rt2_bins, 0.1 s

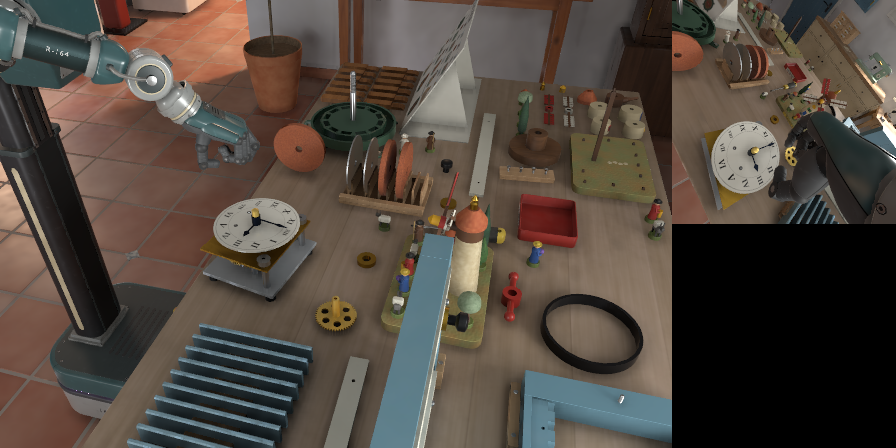R 548 -217 1055, -1 -1 -100, 88 47 -1, 17, tips 17 23 107, 17 68 108, 6 43 74, -10 40 66, -21 39 60. Base. Camera 968 -1025 1622, -21 76 -62, 97 25 -2

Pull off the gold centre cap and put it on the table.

0 135 134 119 128 128 133 208 128 129 127 128 128 128 128 128 128 128 128 128 128 128 128 128 128 128
